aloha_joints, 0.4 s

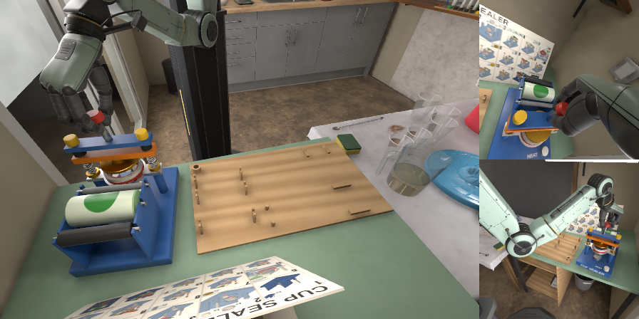R joints 66 15 107 4 -83 -6, 348 -511 1058, 1 -2 -100, 51 -86 3, 8, tips 19 44 147, 30 72 148, 8 71 148, -13 52 68. Torso joints 807. Camera 851 -519 1328, -57 44 -69, 62 79 -1
[1.145, 0.254, 1.871, 0.068, -1.457, -0.100, 0.07, 0.019, 0.044, 0.147, 0.030, 0.072, 0.148, 0.008, 0.071, 0.148, -0.013, 0.052, 0.068, 0.807]

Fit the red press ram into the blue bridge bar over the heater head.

[1.143, 0.252, 1.870, 0.067, -1.453, -0.099, 0.09, 0.019, 0.043, 0.147, 0.029, 0.072, 0.148, 0.008, 0.072, 0.148, -0.013, 0.052, 0.068, 0.807]
